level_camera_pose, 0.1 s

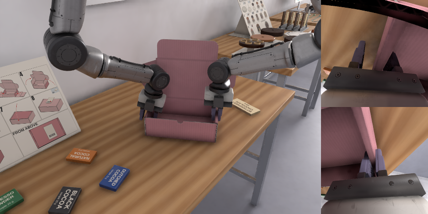R 195 485 784, -1 100 -3, 98 0 -19, 9. L -54 521 838, -20 98 4, 96 21 -18, 40. Base. Camera 1351, -1 49 87, 100 1 0
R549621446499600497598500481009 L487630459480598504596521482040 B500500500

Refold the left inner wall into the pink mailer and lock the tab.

R549622446499600497598500481000 L487628459485599503597515482071
